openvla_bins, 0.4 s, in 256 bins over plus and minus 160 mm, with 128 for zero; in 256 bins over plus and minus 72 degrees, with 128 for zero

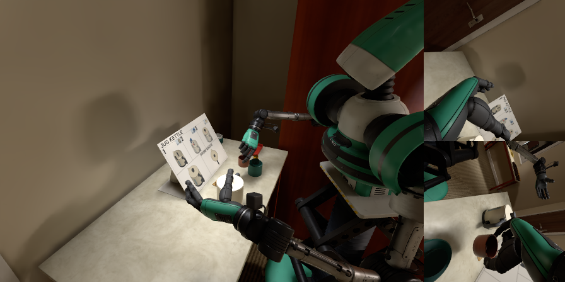R 156 80 1059, -42 78 46, -10 46 -88, 32, tips 15 14 124, 15 77 125, 6 44 64, -10 41 57, -22 41 52. L -6 102 582, -14 -57 81, 95 -30 -5, 96, tips 15 12 123, 21 -106 124, 4 -106 125, -13 -107 122, -28 -104 102. Base. Camera 705, -2 -89 -46

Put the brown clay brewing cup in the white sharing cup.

115 54 165 128 153 142 46 128 129 128 128 128 128 128 129 128 127 129 127 128 128 128 128 128 128 128 128 128 255 128 128 128 128 128 128 128 128 128 128 128 128 128 128 128 128 128 128
